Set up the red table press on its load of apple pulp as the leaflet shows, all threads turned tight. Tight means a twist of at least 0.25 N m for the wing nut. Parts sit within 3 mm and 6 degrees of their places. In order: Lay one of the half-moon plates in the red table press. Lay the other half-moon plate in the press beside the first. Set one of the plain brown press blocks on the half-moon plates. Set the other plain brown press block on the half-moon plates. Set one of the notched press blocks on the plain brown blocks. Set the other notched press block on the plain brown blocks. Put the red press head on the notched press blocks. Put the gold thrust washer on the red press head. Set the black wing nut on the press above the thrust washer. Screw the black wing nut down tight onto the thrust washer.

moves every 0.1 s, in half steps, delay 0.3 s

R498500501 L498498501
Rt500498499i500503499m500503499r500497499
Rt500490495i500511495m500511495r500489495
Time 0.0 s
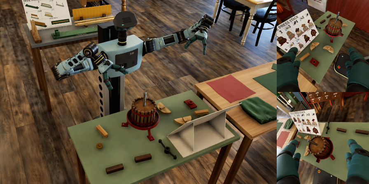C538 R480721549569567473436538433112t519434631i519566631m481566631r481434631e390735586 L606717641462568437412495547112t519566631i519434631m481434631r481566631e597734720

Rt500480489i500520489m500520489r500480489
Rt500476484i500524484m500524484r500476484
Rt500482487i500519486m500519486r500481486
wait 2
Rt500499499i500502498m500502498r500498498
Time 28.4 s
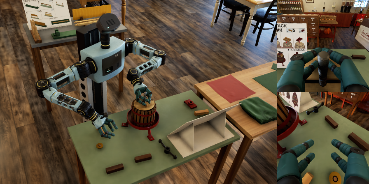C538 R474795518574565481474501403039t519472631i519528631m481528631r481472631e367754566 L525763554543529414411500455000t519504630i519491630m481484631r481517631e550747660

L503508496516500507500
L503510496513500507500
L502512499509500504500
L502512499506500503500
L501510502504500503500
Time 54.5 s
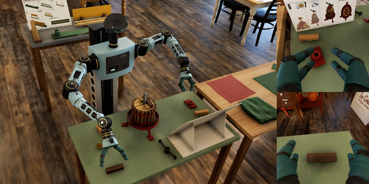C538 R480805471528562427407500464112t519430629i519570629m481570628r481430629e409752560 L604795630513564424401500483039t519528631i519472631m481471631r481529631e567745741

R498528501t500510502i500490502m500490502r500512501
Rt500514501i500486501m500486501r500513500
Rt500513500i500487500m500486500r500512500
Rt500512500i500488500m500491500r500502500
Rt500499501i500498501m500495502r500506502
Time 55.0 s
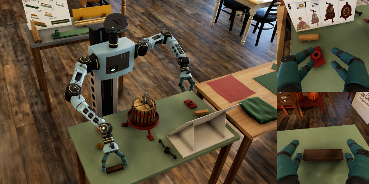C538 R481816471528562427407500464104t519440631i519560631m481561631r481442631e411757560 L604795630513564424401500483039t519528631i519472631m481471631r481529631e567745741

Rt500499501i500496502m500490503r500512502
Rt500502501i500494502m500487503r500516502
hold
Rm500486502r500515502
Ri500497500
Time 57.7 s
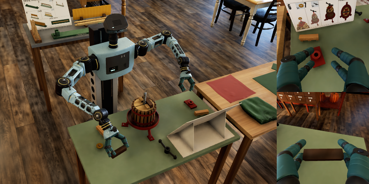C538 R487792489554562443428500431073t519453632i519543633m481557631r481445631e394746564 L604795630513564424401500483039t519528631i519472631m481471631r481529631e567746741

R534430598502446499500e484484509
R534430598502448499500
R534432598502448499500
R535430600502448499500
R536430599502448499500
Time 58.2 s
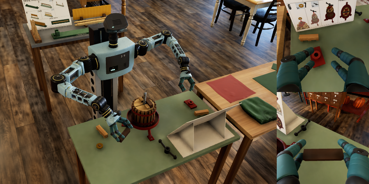C538 R494778508571562466457500410073t519453632i519543633m481557631r481445631e389743566 L604795630513564424401500483039t519528631i519472631m481471631r481529631e567745741

R536432599502448499500
R537436601502448499500
R539440600500448500500
R539446600500446500500e538486486
R540452597502446499500e544486485
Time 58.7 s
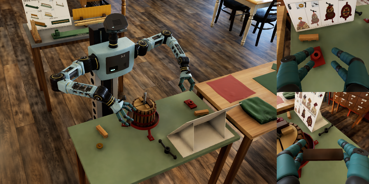C538 R502764529578562493491501400073t519453632i519543633m481557631r481445631e391741566 L604795630513564424401500483039t519528631i519472631m481471631r481529631e567745741

R539464591502448499500e549488485
R538478582502450499500e551496485
R535504567502456499500e550504486
R528526551502466499500
R521546534501478497500
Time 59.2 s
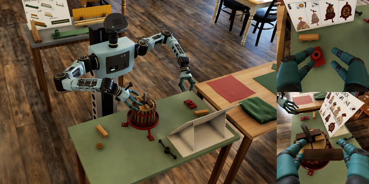C538 R510755548575562521527501404073t519453632i519543633m481557631r481445631e400738563 L604795630513564424401500483039t519528631i519472631m481471631r481529631e567745741

R513552520
R508540510
R502522504500500500500
hold
hold
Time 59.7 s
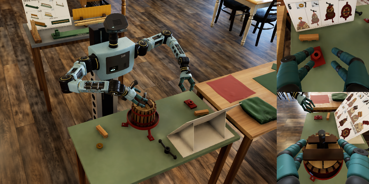C538 R515761557570562536545501411073t519453632i519543633m481557631r481445631e405741561 L604795630513564424401500483039t519528631i519472631m481471631r481529631e567745741

hold
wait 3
R499500503499500498500
R500502504
R500506504498498496500
R502508504
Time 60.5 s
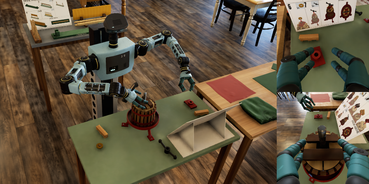C538 R516763557570562536545501411073t519453632i519543633m481557631r481445631e405742561 L604795630513564424401500483039t519528631i519472631m481471631r481529631e567745741

R502510504
R502508504500500500500
R499510503
R496510502
R496508502
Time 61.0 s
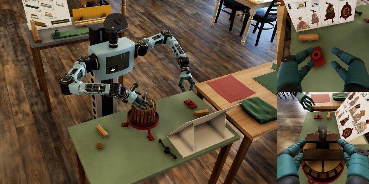C538 R516765558571561536545500411073t519453632i519543633m481557631r481445631e405743561 L604795630513564424401500483039t519528631i519472631m481471631r481529631e567745741

hold
R498500501
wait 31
Rt500498500i500503500m500489502r500512502
R498498501t500490500i500512500m500498502r500501502
Rt500483499i500521499m500507501r500491501
Rt500483498i500521498m500509500r500489500
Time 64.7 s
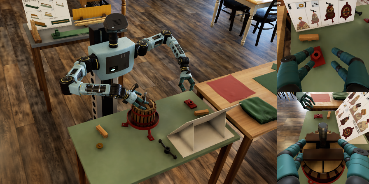C538 R516766558570561536545500411073t519453632i519543633m481557631r481445631e405743561 L604795630513564424401500483039t519528631i519472631m481471631r481529631e567745741

Ri500514497m500510498r500490498
Rm500505499r500495499
hold
Rt500499499i500502499r500499499 Lt500502500i500498500m500499500r500501500
R496486500t500497498i500503498m500502498r500497498 L509500484t500514500i500487500m500487500r500513500
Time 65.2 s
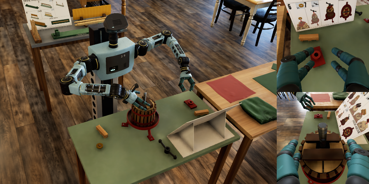C538 R516766558570561536545500411112t519433631i519567631m481568630r481433631e405743561 L604795630513564424401500483039t519528631i519472631m481471631r481529631e567745741

R496464500 L528504459500498500500t500525500i500475500m500476500r500524500
R485438494500502500500m500502499r500498499 L548508430503494501500t500533500i500466500m500466500r500534500
R472422486500506500500 L562512413t500529497i500467496m500468497r500532497
R450436475500516500500 L569512402502492499500t500519496
R429468466500528500500 L570512400502492499500
R409510459499538503500 L570512400502490499500
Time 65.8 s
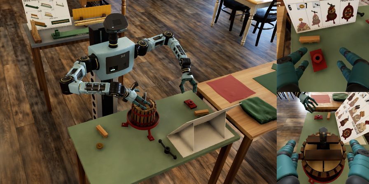C538 R515759558571561535545500411112t519430629i519569629m481570629r481430629e405741561 L609796623513565425402499482097t519558632i519445632m481444632r481556632e574748733

R399540453499544503500 L568514401502490499500m500498499r500502499
R392560450499546503500 L561518412502490499500
R392570450501546502500 L552524428
R392574450501544502500 L534522454501494497500
R393576452499544503500 L519514476
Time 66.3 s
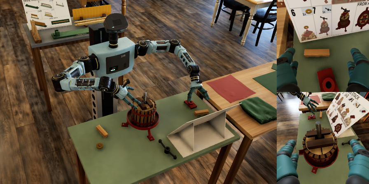C538 R500757549576562518523500403112t519430629i519570629m481570629r481430629e386742568 L624799603516566427403499477112t519571628i519429628m481429628r481571628e584754710

R393578452500544504500 L507504492501496497500
R393576452500544504500
R395576451502544504500
R395576451502544504500
R396578452502544504500e458512560 Le500500496
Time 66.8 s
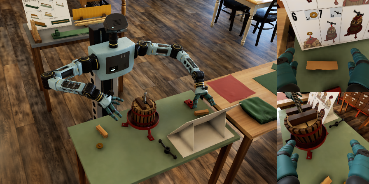C538 R478773538577563493491500400112t519430629i519570629m481570629r481430629e368747582 L630802595519567428403499474112t519571628i519429628m481429628r481571628e585756703

R398576451500544504500
R407568455499540503500
R421558464499534503500
R444540474501524502500
hold
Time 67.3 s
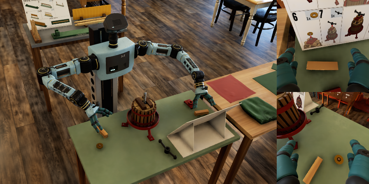C538 R457789527571564471461501408112t519430629i519570629m481570629r481430629e359749594 L630802595519567428403500474112t519571628i519429628m481429628r481571628e585756702

hold
R496500500
R498498501498500501500
hold
hold
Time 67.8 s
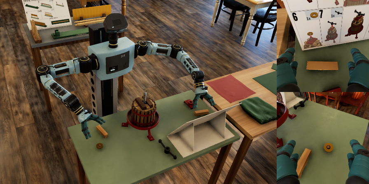C538 R448795523566565462449501414112t519430629i519570629m481570629r481430629e358749597 L630802595519567428403500474112t519571628i519429628m481429628r481571628e585756702

hold
R499500503
L501498502
R501500502
R501498502
L499500503
L499500503
hold
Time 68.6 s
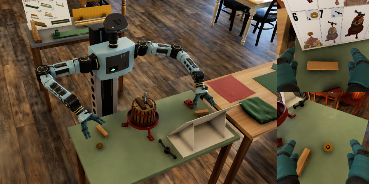C538 R448795523565565462449500414112t519430629i519570629m481570629r481430629e358749597 L630802595519567428403500474112t519571628i519429628m481429628r481571628e585756702

hold
L500526500500502500500
L500554500e499512489
L498574501e501518481
L498572501t500495503i500505503m500506503r500494503
L498552501t500489503i500511503m500512503r500488503
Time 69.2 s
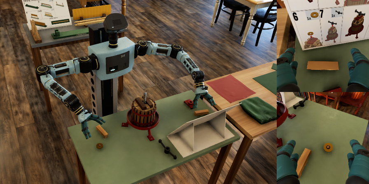C538 R448795523565565462449500414112t519430629i519570629m481570629r481430629e358749597 L630804595519567428403500474112t519571628i519429628m481429628r481571628e585757702

L499530503t500488502i500511502m500512502r500488502
L498512501t500487501i500511501m500511501r500488501
Lt500488500i500513500m500512500r500491500
Lt500496500i500503501m500502501r500497501
Lt500500501i500504502m500507503r500493503
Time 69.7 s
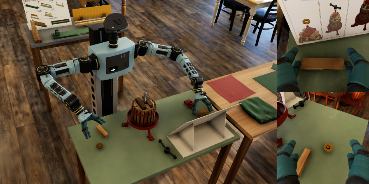C538 R448795523565565462449500414112t519430629i519570629m481570629r481430629e358749597 L630816595519567428403500475105t519559631i519439631m481439631r481561631e584760700

Lt500498501i500508502m500513503r500487503
Lt500496501i500509502m500514503r500486503
hold
Li500504501
hold
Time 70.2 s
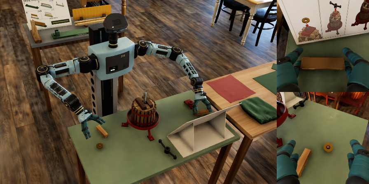C538 R448795523565565462449500414112t519430629i519570629m481570629r481430629e358749597 L630816595519567428403500475089t519553632i519448632m481441631r481559631e584760700

hold
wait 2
L496476502
L488448500
L464418497500498500500m500513502
L436400492500496500500r500488502
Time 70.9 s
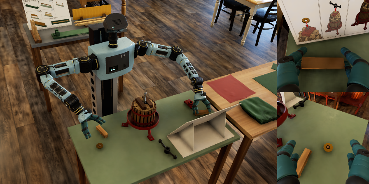C538 R448795523565565462449500414112t519430629i519570629m481570629r481430629e358749597 L630816595519567428403500475078t519549632i519455634m481442631r481558631e585759700

L409400489500494500500
L394404486500494500500
L387412485500494500500m500512502
L381416483498494501500
L379420484498494501500
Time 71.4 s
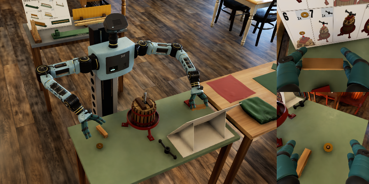C538 R448795523566565462449500414112t519430629i519570629m481570629r481430629e358749597 L617798593521567429404500472078t519549632i519455634m481443631r481557632e585753706

L377422484498494501500
L376422482500494500500
L374424483500494500500e508478457
L373424481500494500500e505474443
L374426483500494500500e503470432
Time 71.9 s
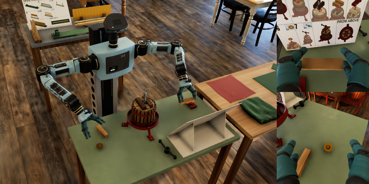C538 R448795523565565462449500414112t519430629i519570629m481570629r481430629e358749597 L595783590524567429405500468078t519549632i519455634m481442631r481557632e585751706

L374428483500494500500e501468424
L374428483500494500500
L373428481
L375428480501494502500
L374430478500494500500
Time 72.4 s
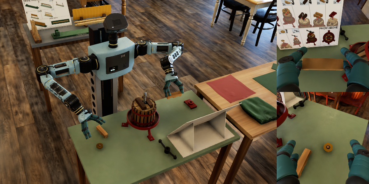C538 R448795523565565462449500414112t519430629i519570629m481570629r481430629e358749597 L568767586528566431407500463078t519549632i519455634m481442631r481558631e585744692

L373432477500494500500
L373436472500494500500
L373442465500494500500
L375454452498494501500
L381470442498494501500
